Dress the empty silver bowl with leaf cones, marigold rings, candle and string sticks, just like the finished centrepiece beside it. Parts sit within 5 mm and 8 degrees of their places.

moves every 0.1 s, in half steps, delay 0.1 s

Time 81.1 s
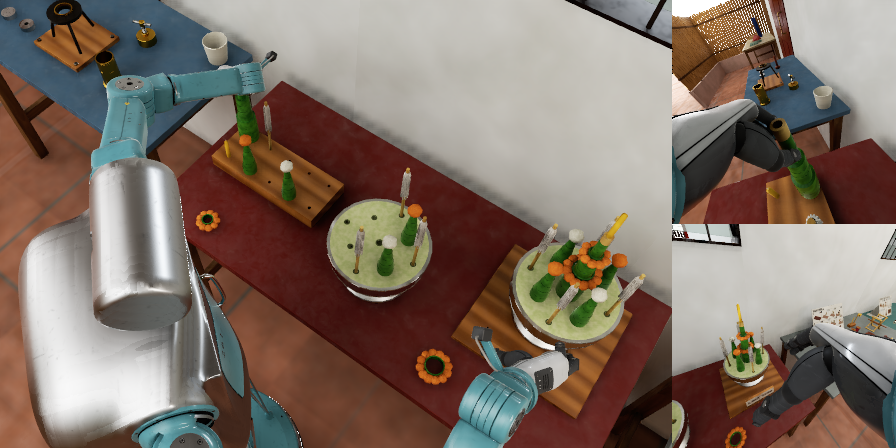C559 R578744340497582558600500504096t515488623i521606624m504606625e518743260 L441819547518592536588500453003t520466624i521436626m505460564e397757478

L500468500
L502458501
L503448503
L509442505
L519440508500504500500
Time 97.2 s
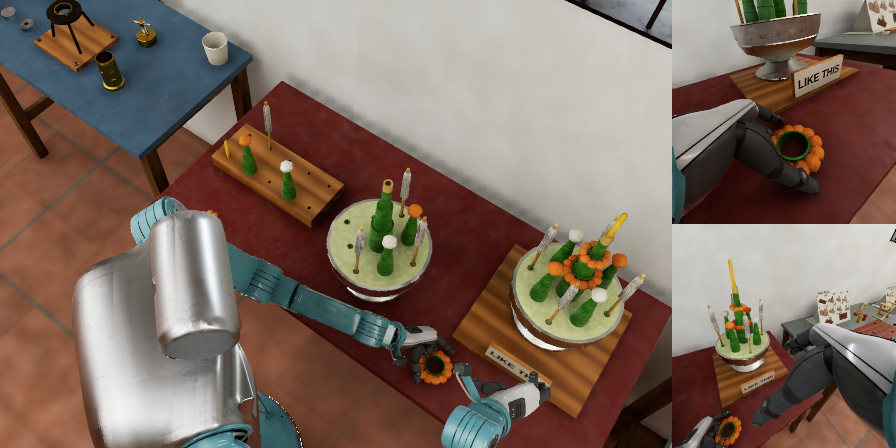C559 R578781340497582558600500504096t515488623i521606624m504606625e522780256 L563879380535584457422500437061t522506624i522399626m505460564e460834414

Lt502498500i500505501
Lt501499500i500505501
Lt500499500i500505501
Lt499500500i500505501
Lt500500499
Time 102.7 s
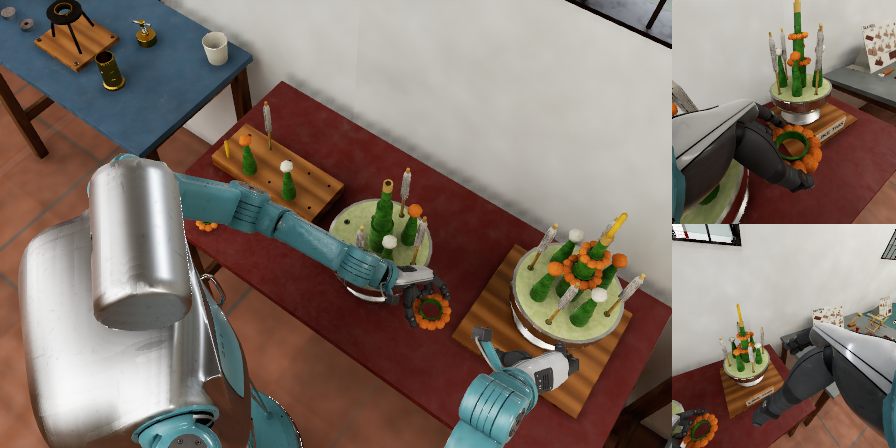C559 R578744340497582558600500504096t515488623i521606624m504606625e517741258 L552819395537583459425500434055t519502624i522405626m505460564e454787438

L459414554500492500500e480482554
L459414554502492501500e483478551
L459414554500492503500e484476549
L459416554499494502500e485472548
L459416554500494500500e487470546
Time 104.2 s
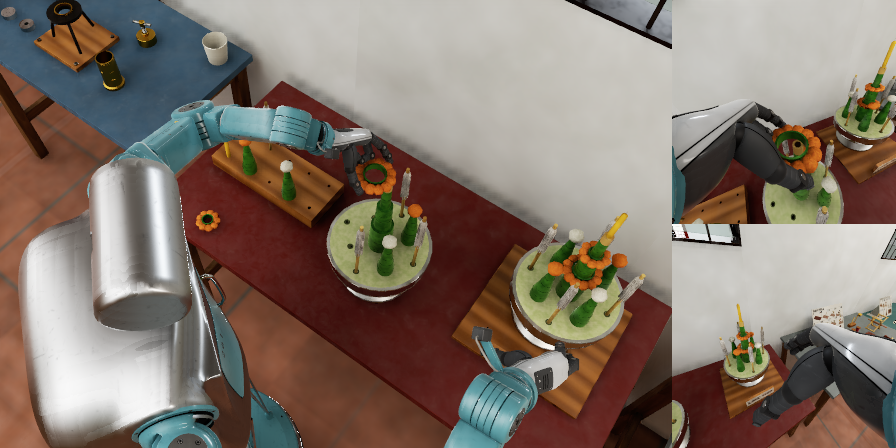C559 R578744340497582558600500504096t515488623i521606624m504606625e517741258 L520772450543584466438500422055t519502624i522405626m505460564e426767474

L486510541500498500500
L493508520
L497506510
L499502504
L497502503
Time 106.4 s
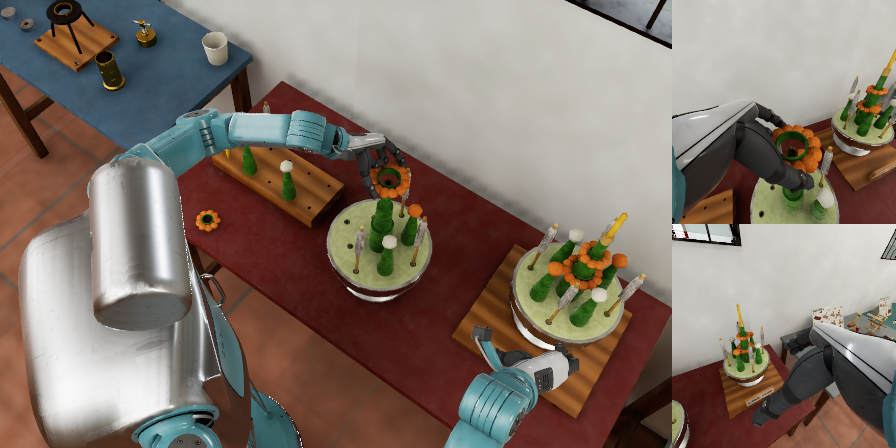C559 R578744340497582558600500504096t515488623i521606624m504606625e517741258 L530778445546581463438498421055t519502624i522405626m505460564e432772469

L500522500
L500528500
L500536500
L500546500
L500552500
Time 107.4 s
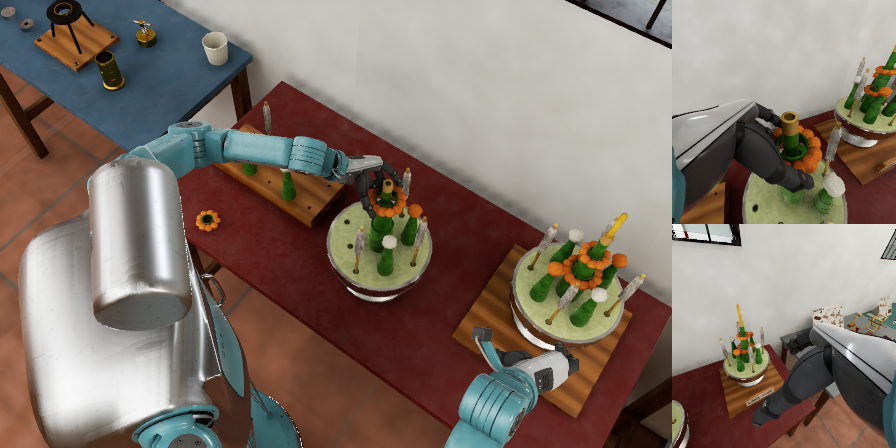C559 R578744340497582558600500504096t515488623i521606624m504606625e517741258 L530797445546581463438498421055t519502624i522405626m505460564e425778466

L500522500
L500522500
L500532500
L500542500
L500550500
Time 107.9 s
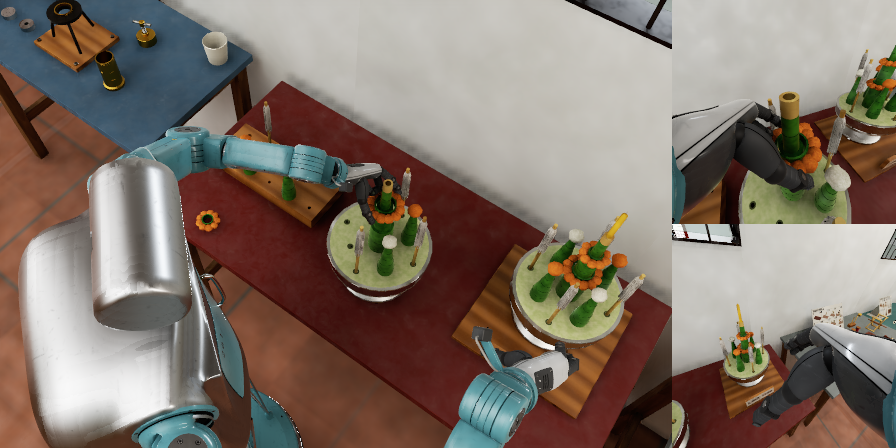C559 R578744340497582558600500504096t515488623i521606624m504606625e517741258 L530806445546581462438498421055t519502624i522405626m505460564e423781465

L499552502
L500552500
L500548500
L500536500
L500526500
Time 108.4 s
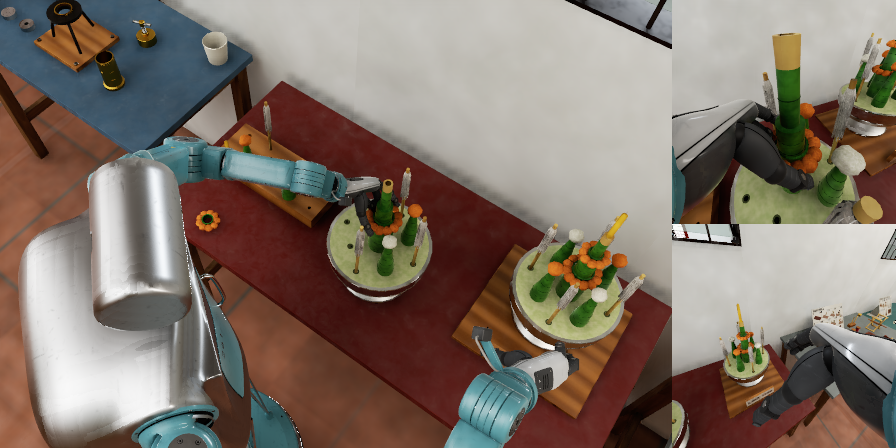C559 R578744340497582558600500504096t515488623i521606624m504606625e517741258 L530818445546581463438498421055t519502624i522405626m505460564e421785461

hold
L500504500
hold
hold
Lt510509499i500497500
Lt511505500i500499500
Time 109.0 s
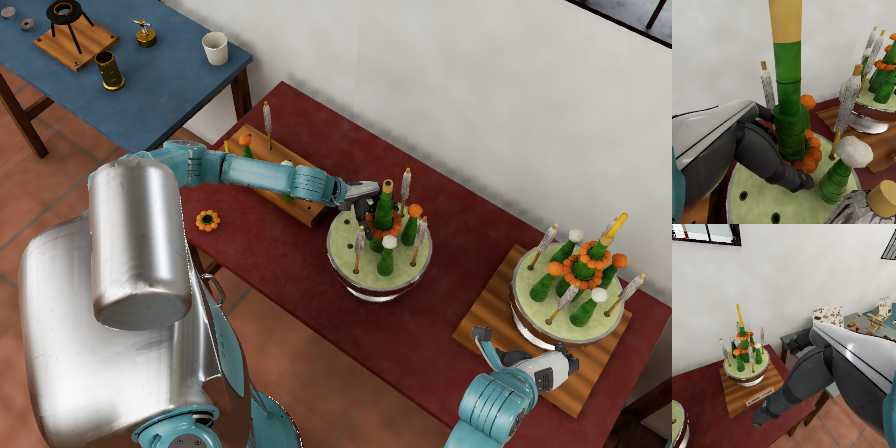C559 R578744340497582558600500504096t515488623i521606624m504606625e517741258 L530819445546581463438498421056t520503625i522404626m505460564e421786461

Lt511501500
Lt501509497i500496499
Lt495508497
Lt493507498i500495499
Li500496499
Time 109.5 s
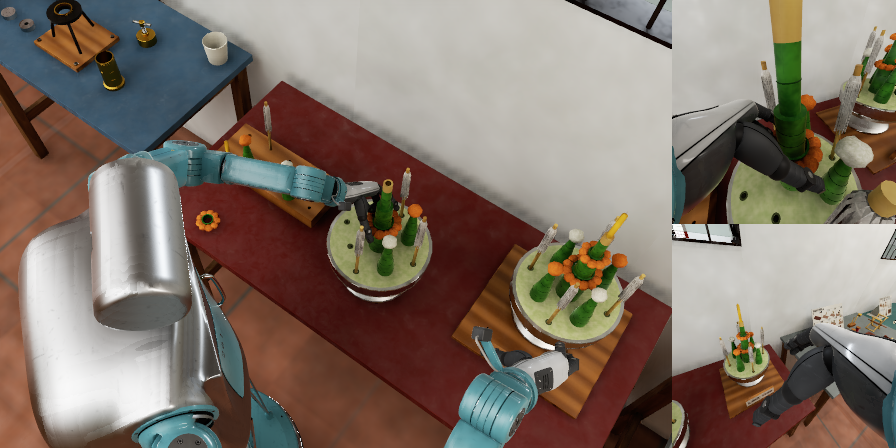C559 R578744340497582558600500504096t515488623i521606624m504606625e517741258 L530819445546581463438498421069t526514622i522400625m505460564e421786461

Li500496499
Lt499500500i500496499
hold
Li500497499
Li500497499
hold
L489500507
L472502518e473484519
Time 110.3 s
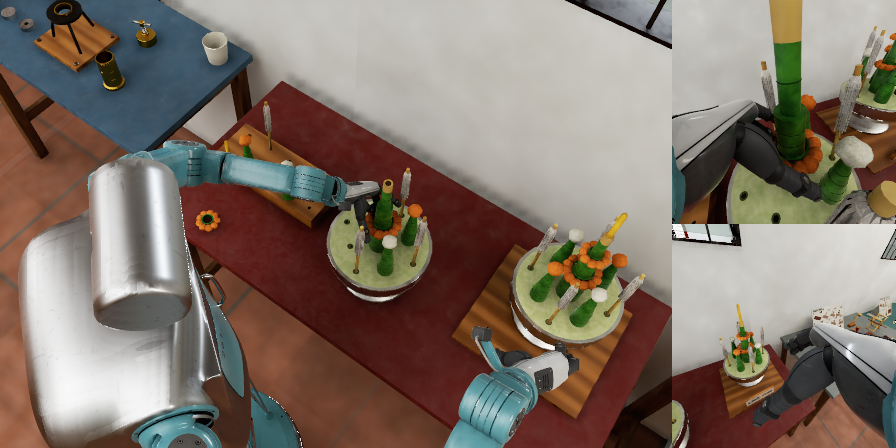C559 R578744340497582558600500504096t515488623i521606624m504606625e517741258 L529819446546581463438498421074t522515622i522391623m505460564e420785461

L447508531500496500500
L421518537500490500500
L403526536502482501500
L395534531502474504500
L395538524502466504500
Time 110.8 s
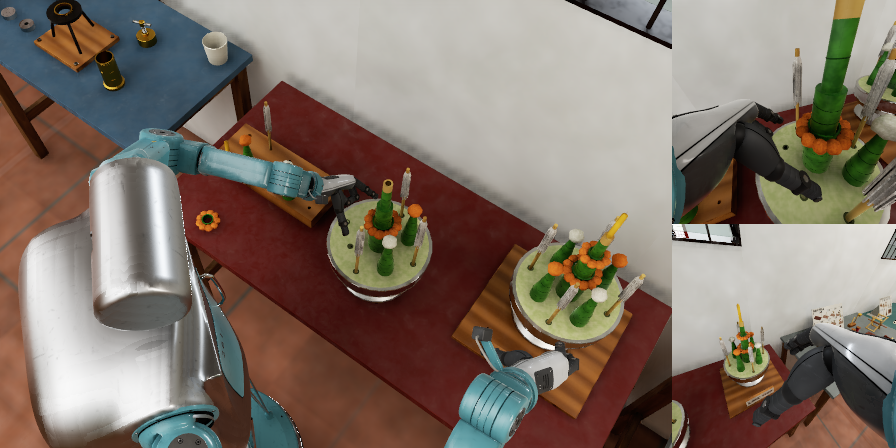C559 R578744340497582558600500504096t515488623i521606624m504606625e517741258 L509824454549581469448498414074t522515622i522391623m505460564e401781465

L399540519502462504500e422502478
L402540516502460504500e431506470
L405540516503460505500e436508464
L405540513503458505500e441512458
L405540513502458504500e444510455
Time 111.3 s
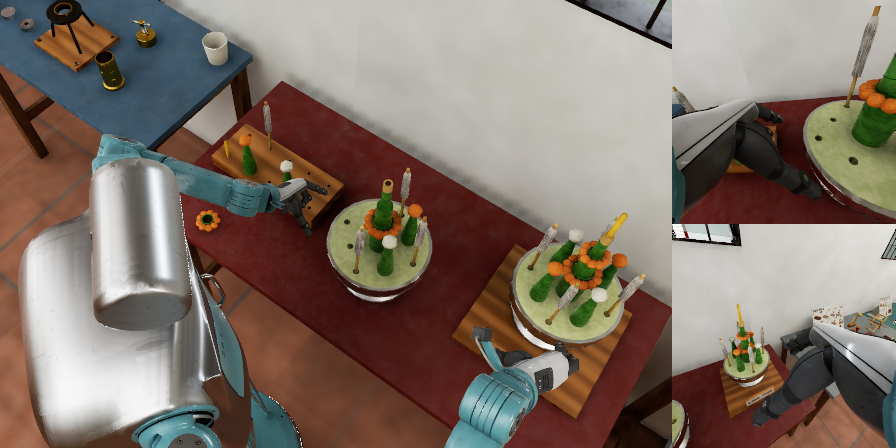C559 R578744340497582558600500504096t515488623i521606624m504606625e517741258 L484834459553584488480499402074t522514622i522391623m505460564e383782457

L406540514502458504500e447510454
L406540514500458506500e451508453
L406540514500458506500e455506451
L406540514500458506500e459504452
L406538514500460506500e463502455
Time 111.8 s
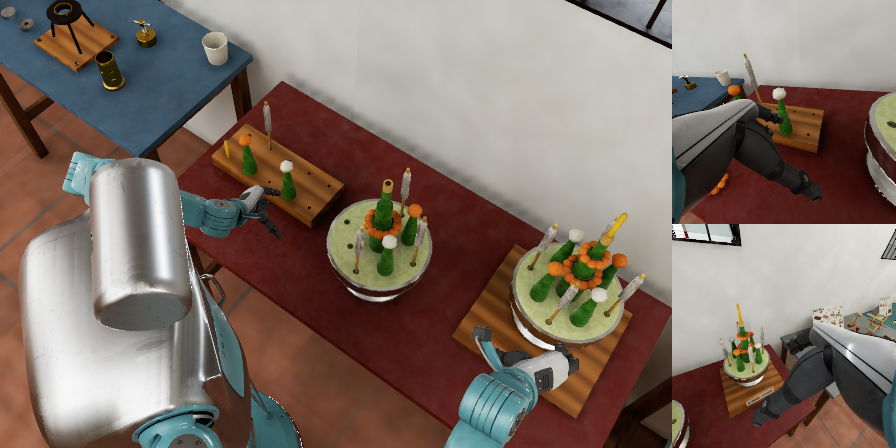C559 R578744340497582558600500504096t515488623i521606624m504606625e517741258 L459844464551586508517499401074t522514622i522391623m505460564e370783445

L407538513500460506500e467502456
L408538516500460506500e471500457
L406538517500460506500e474498459
L403540517499460504500e473494464
L398540518499464504500e472490462
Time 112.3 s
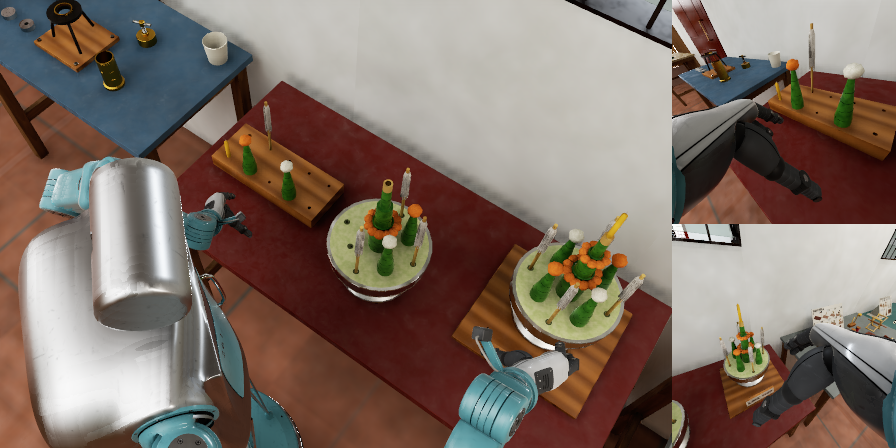C559 R578744340497582558600500504096t515488623i521606624m504606625e517740258 L437853468543588523547500412074t522514622i522391623m505460564e362782435

L397540519499472504500e466492444
L398540521500480503500e466494423
L413534515499486502500e474498423
L438522510e485496447
L465512507e491496474
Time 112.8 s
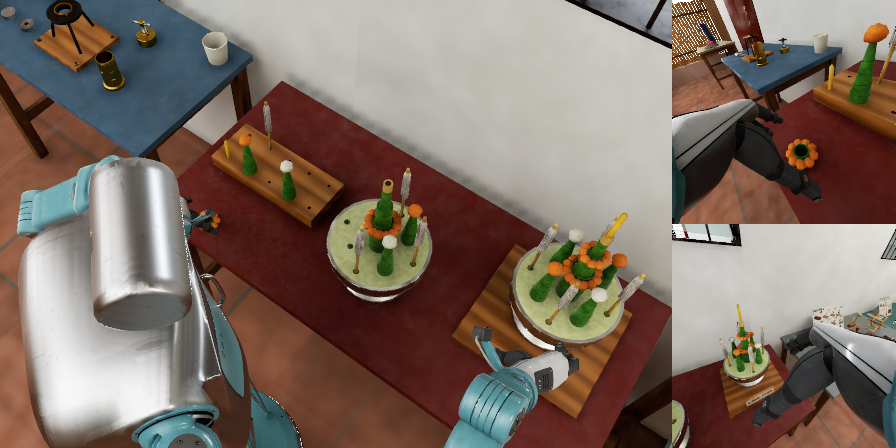C559 R578744340497582558600500504096t515488623i521606624m504606625e517741258 L411863473536589529564499423074t522514622i522391623m505460564e355780419

L482508503e496500483
L492504501e500504482
L494502500e503506481
Le503504487
hold
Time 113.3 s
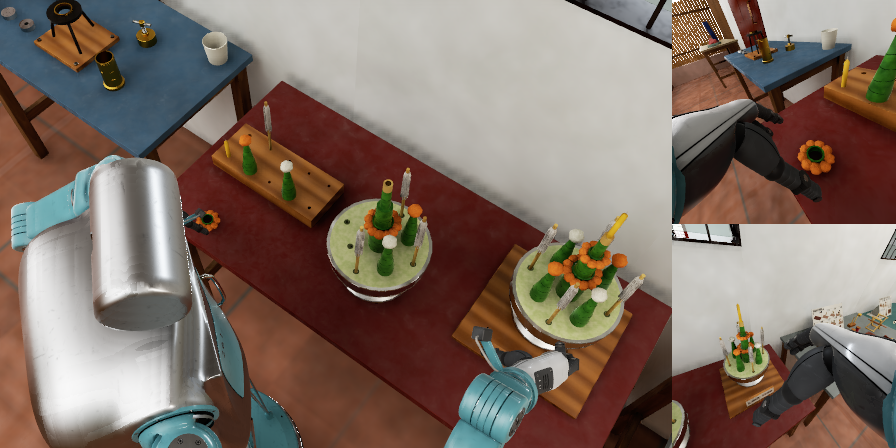C559 R578744340497582558600500504096t515488623i521606624m504606625e517741258 L408864473535589529564500423074t522514622i522391623m505460564e354780415

hold
hold
L508506507
L517516514
L526530522
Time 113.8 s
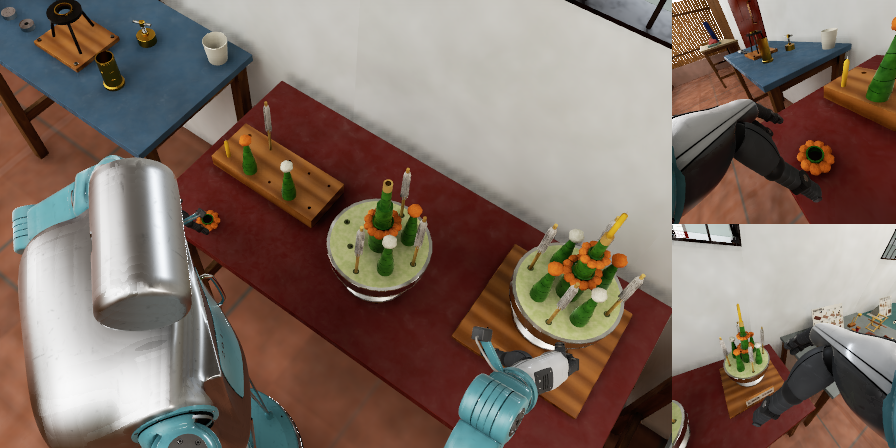C559 R578744340497582558600500504096t515488623i521606624m504606625e517740258 L410866475536589529564500423074t522515622i522391623m505460564e356782416

L528540526
L523546522
L518546516
L511536509e526522509
L505524504e516512509
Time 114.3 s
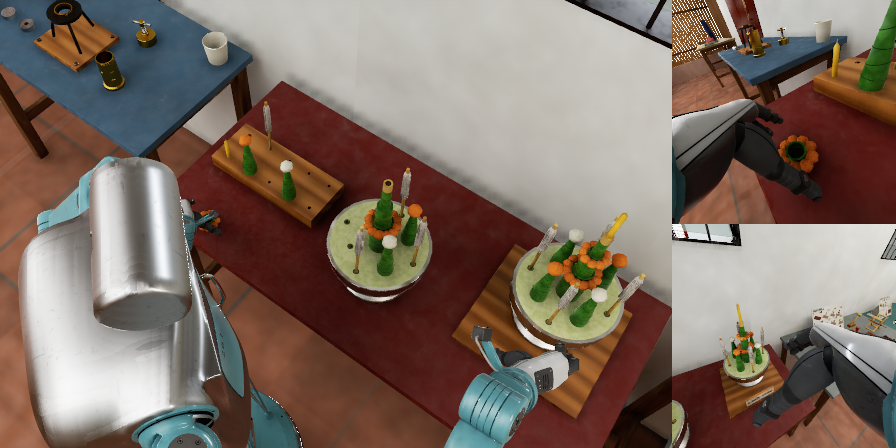C559 R578744340497582558600500504096t515488623i521606624m504606625e517741258 L415877480536589529564500423074t522514622i522391623m505460564e365790419

L500512500
L500506500
hold
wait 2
Lt500493503i500502501
Lt498492502i500511503
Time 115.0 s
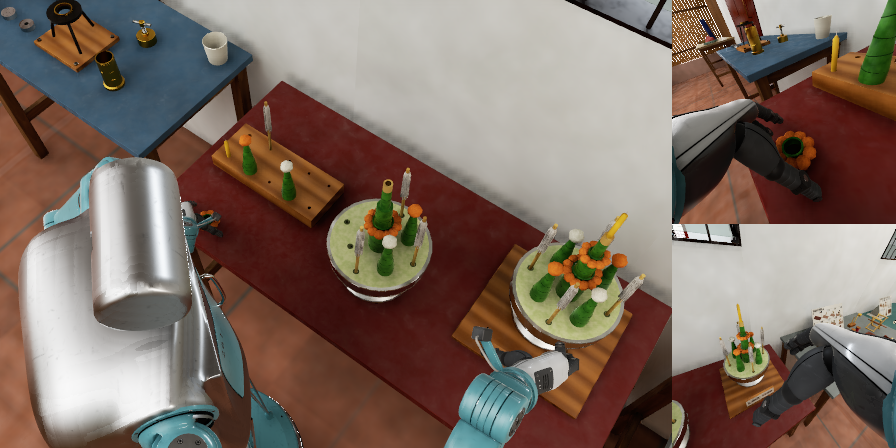C559 R578744340497582558600500504096t515488623i521606624m504606625e517740258 L415879480536589529564500423073t522513623i522391623m505460564e366791419

Li500515505
Lt498499500i500515503
Lt498504499i500514502
Lt499504500
Lt499504499i500509500
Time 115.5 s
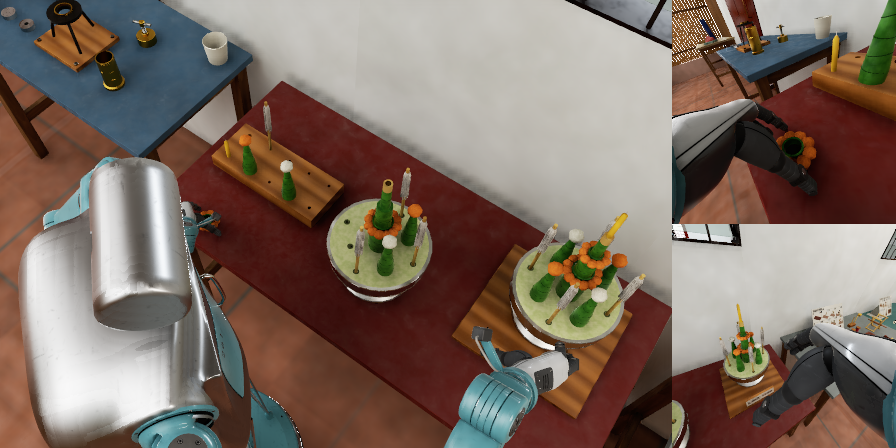C559 R578744340497582558600500504096t515488623i521606624m504606625e517740258 L415878480536589529564500423059t520510624i522412628m505460564e366791419

Lt500499500i500507499
Lt501494501i500506500
Lt501489501i500506499
Lt501487501i499506499
Lt501488500i499504499
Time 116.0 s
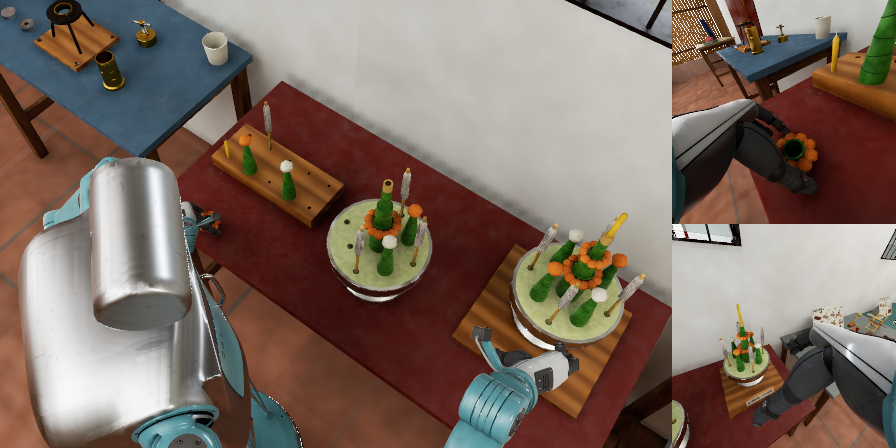C559 R578744340497582558600500504096t515488623i521606624m504606625e517740258 L415878480535589529564500423044t520501625i521424627m505460564e366791419

Lt501489500i500504499
Lt502487499
Lt502485499
Lt502483498
Lt502481498
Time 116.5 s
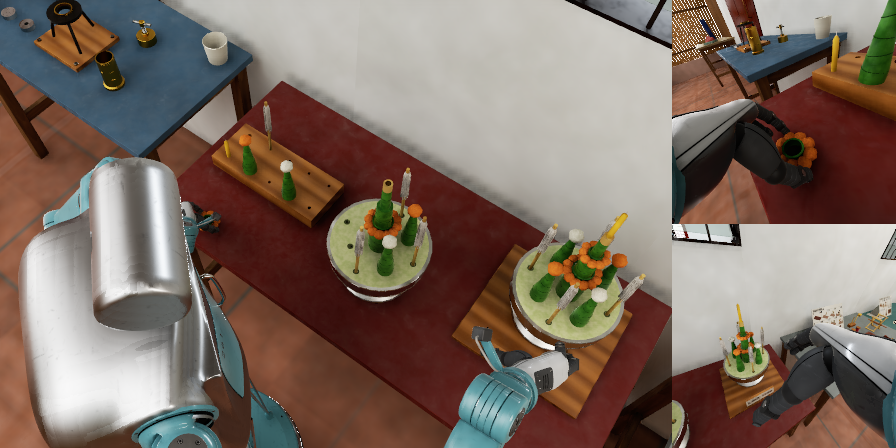C559 R578744340497582558600500504096t515488623i521606624m504606625e517740258 L415879480535589529564500423039t522494624i522420626m505460564e366791419

Lt504481498i499509499
Lt504483499
hold
hold
hold
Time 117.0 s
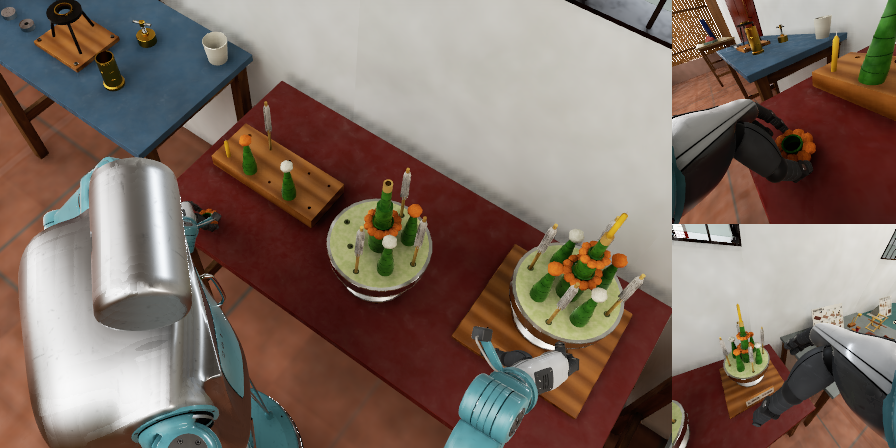C559 R578744340497582558600500504096t515488623i521606624m504606625e517740258 L415878480536589529564500423036t527488624i521415626m505460564e366791419

hold
L501478498
L504454498
L521430497500504500500e475476508
L542418491500508500500e479478516
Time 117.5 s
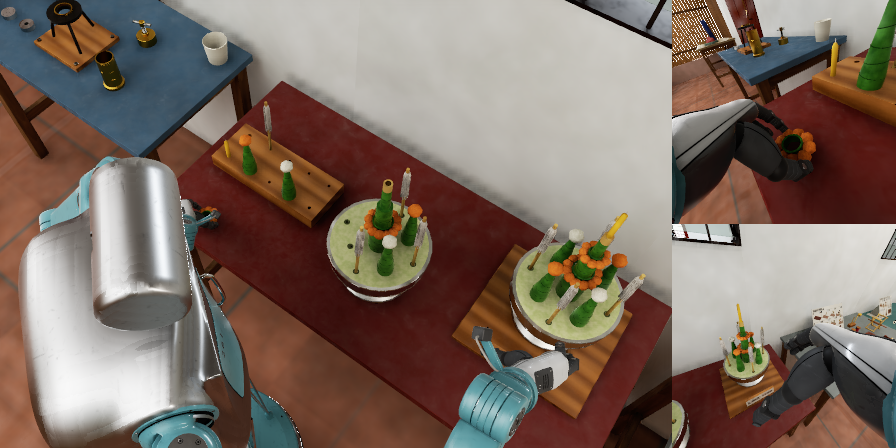C559 R578744340497582558600500504096t515488623i521606624m504606625e517740258 L417870479536589529563500423036t527488624i521415626m505460564e362788419

L564416487500514500500e489486519
L578420486500520500500e499494526
L587424485500528500500e505496534
L588426483500534500500e508494543
L588426483500536500500e512492550
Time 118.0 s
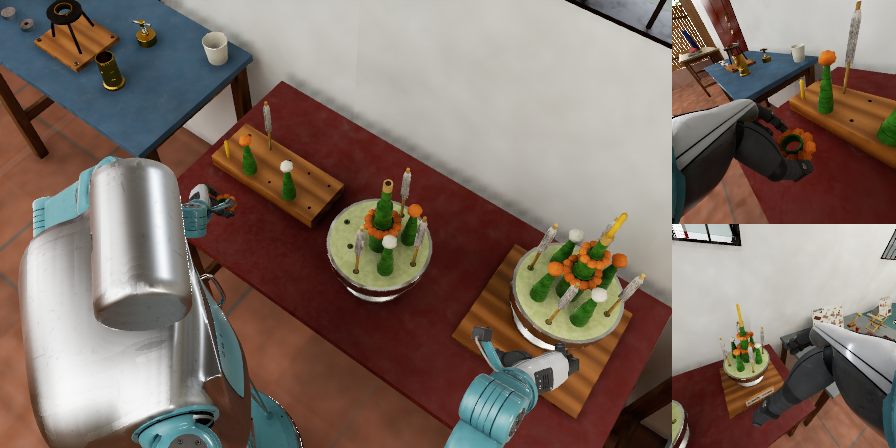C559 R578744340497582558600500504096t515488623i521606624m504606625e517741258 L434851476540589523550500413036t527488624i521415626m505460564e361785427

L587426485500538500500e516490556
L588426486500540500500e522492561
L590428485500540500500e530494563
L591428483500538500500e539494565
L591428483498538499500e546492569
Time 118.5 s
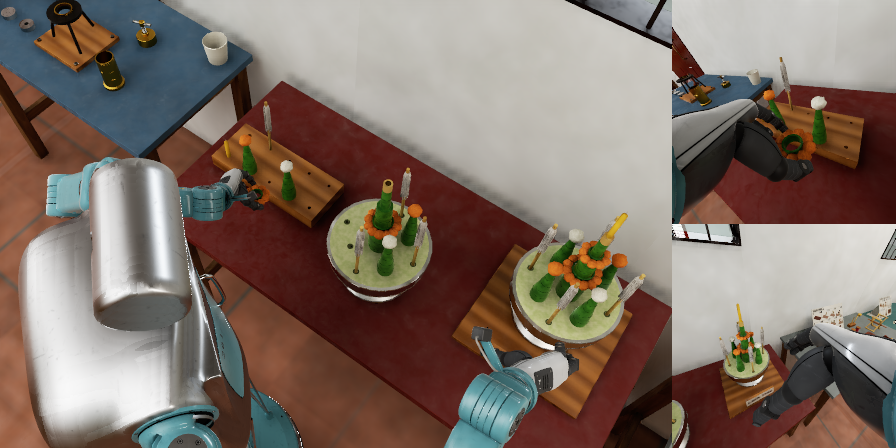C559 R578744340497582558600500504096t515488623i521606624m504606625e517740258 L457832471545589508517501402036t527488624i521415626m505460564e369784442

L589428482498540499500e552490568
L587428482500540500500e558488568
L587424482500540500500e563484565
L587422482498538499500e569482561
L584418479498538499500
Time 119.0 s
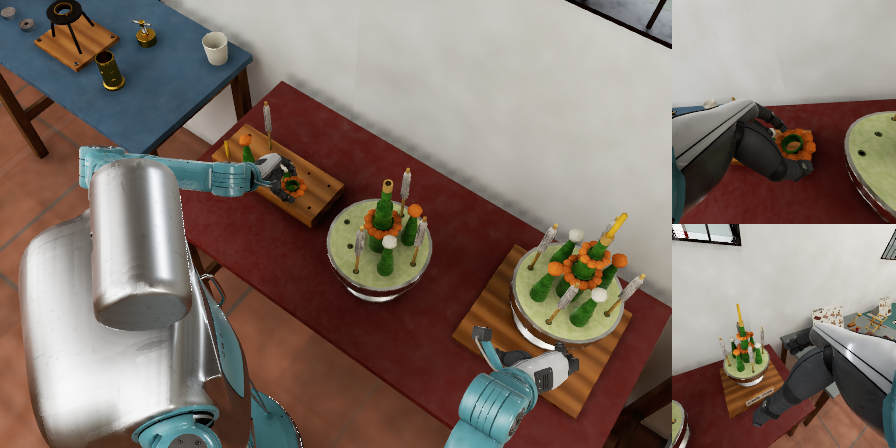C559 R578744340498582558600500504096t515488623i521606624m504606625e517740258 L480813466545589492483500402036t527488624i521415626m505460564e385781459

L579418478498538499500
L578416477500536500500
L578416477498534499500
L576414476498528499500
L576414476498524499500
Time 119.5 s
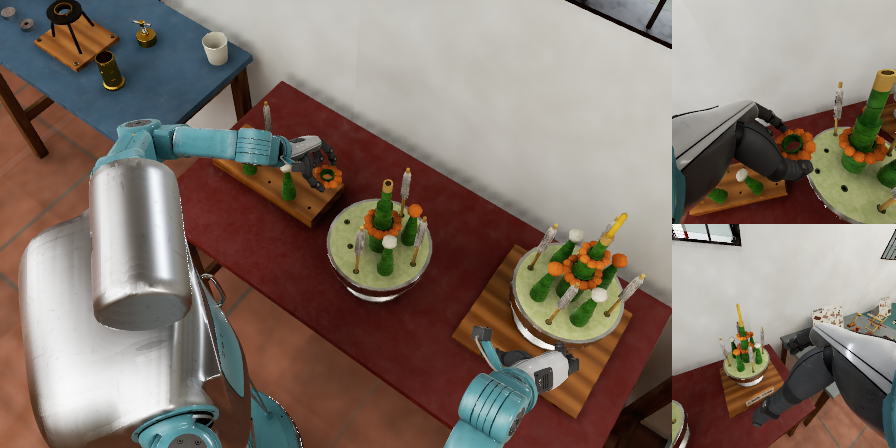C559 R578744340498582558600500504096t515488623i521606624m504606625e517741258 L503790459539589477451500413036t527488624i521415626m505460564e407776469

L576418473498518499500
L574428472500512500500
L558448476501506498500
L537468484
L519484493
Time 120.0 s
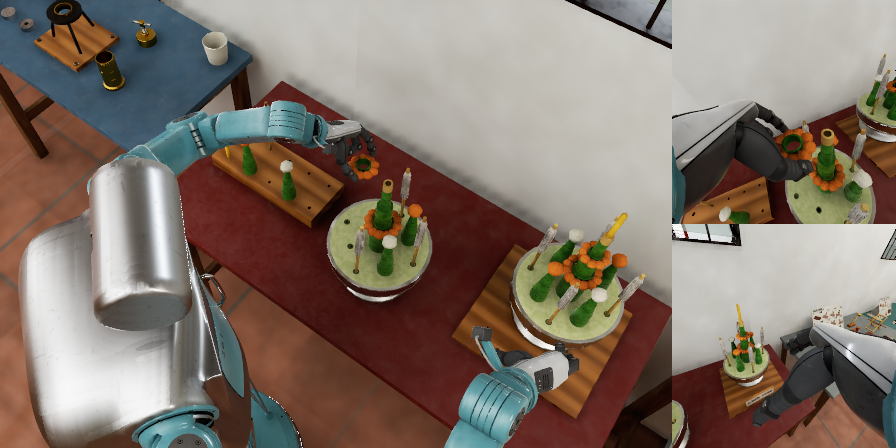C559 R578744340497582558600500504096t515488623i521606624m504606625e517741258 L518775453537589474442500418036t527488624i521415626m505460564e431773469

L511492496
hold
L503498500
hold
hold
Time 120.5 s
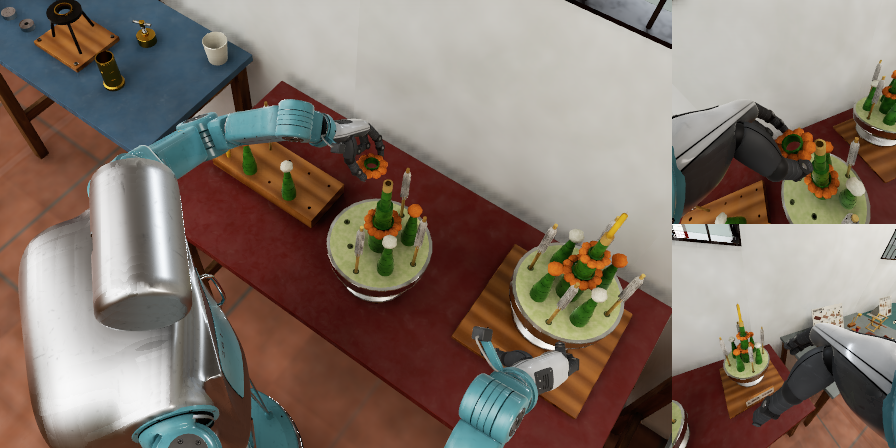C559 R578744340497582558600500504096t515488623i521606624m504606625e517741258 L520773452538589474443500418036t527488624i521415626m505460564e433773468

hold
L511500491
L520500483
L529500475503500500500
L533500471506500500500
L529504475506500500500
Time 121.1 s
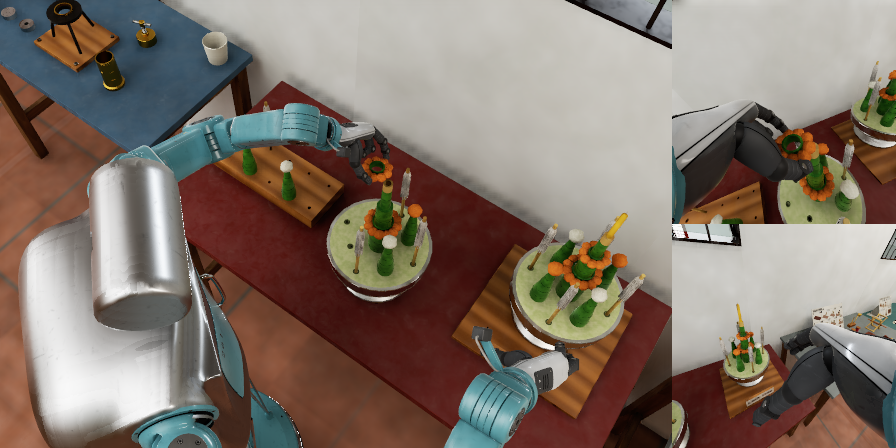C559 R578744340497582558600500504096t515488623i521606624m504606625e517741258 L525773448538589475443501418036t527488624i521415626m505460564e439773465

L521506481506500500500
L513510488504500498500
L508514494
L503516497
L500516500
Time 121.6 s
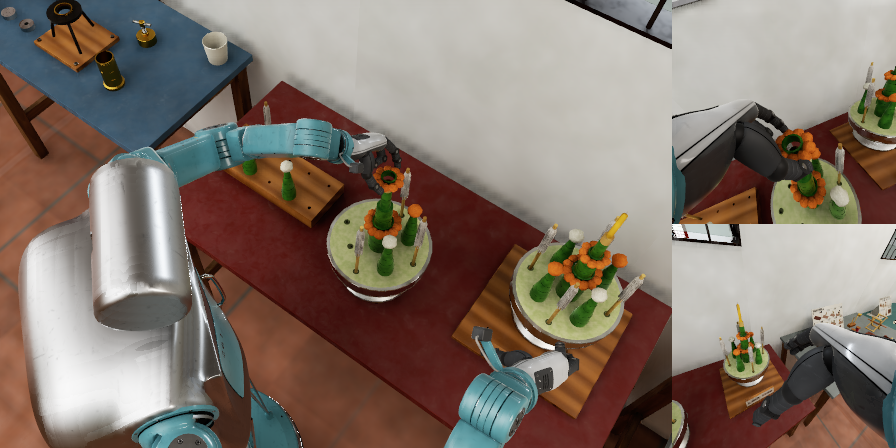C559 R578744340497582558600500504096t515488623i521606624m504606625e517741258 L529775445538590478443504418036t527488624i521415626m505460564e442775463

L500518500
L500522500
L500528500
L500536500
L500546500e479512500
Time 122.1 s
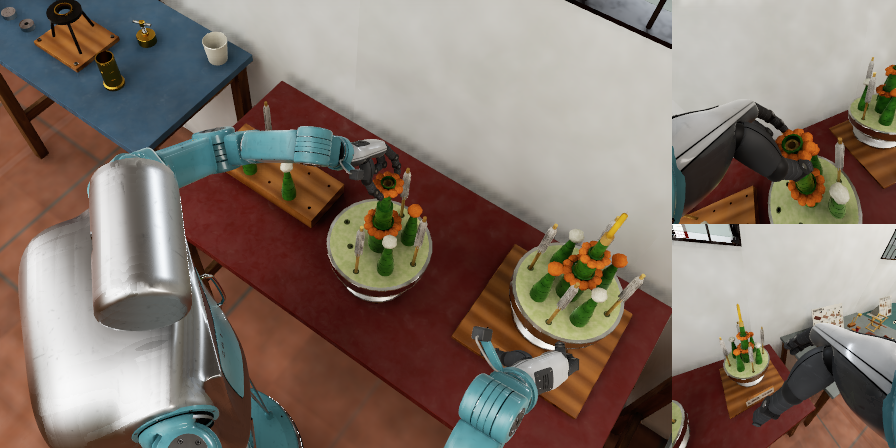C559 R578744340497582558600500504096t515488623i521606624m504606625e517741258 L529782445538590478443504418036t527488624i521415626m505460564e439778462

L499550502
L499552502
L500550500
L500542500
L500532500
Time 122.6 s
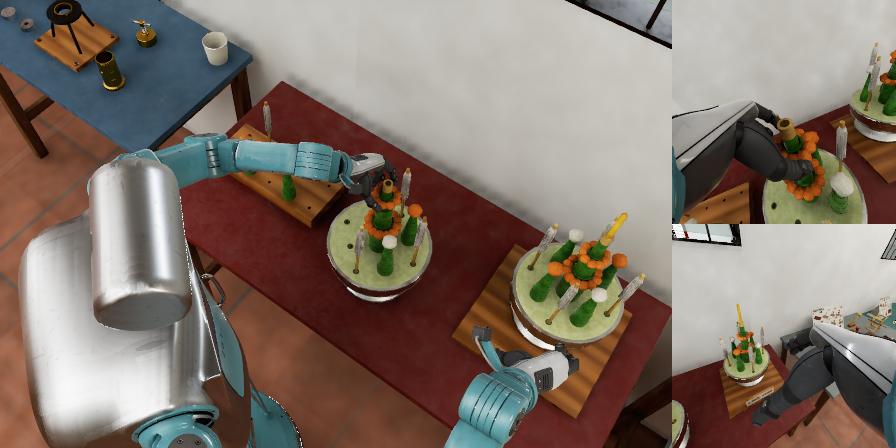C559 R578744340497582558600500504096t515488623i521606624m504606625e517741258 L529794445538590478443504418036t527488624i521415626m505460564e433781461

L500524500
L500518500
hold
hold
hold
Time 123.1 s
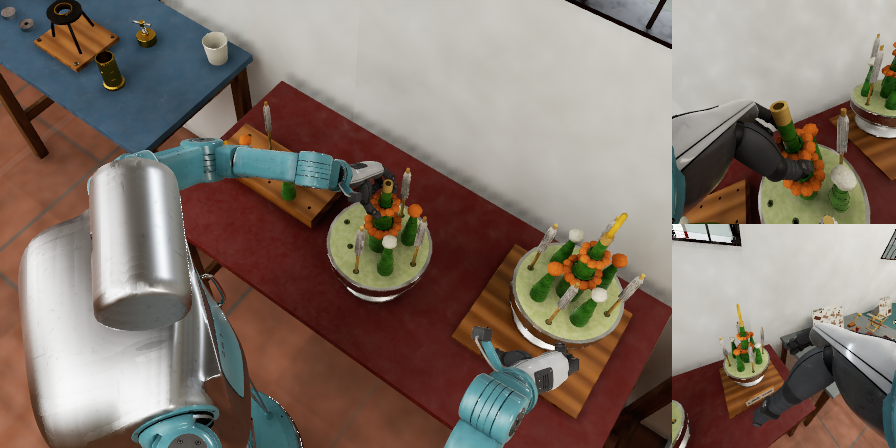C559 R578744340497582558600500504096t515488623i521606624m504606625e517741258 L529799445538590478443505418036t527488624i521415626m505460564e432783461

Lt498509500i500493500
Lt499516500i500491500
Lt499519499i499489499
Lt499515499i500491499
Lt498506499i500496499
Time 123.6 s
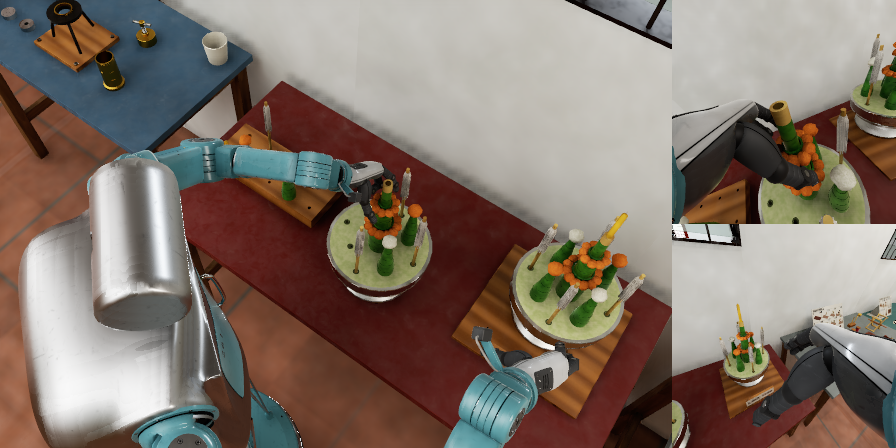C559 R578744340497582558600500504096t515488623i521606624m504606625e517741258 L529798445538590478443504418059t525506624i521404626m505460564e432783461

Lt497500501
Lt497497501
Lt498497501
hold
hold
L482504511502498501500
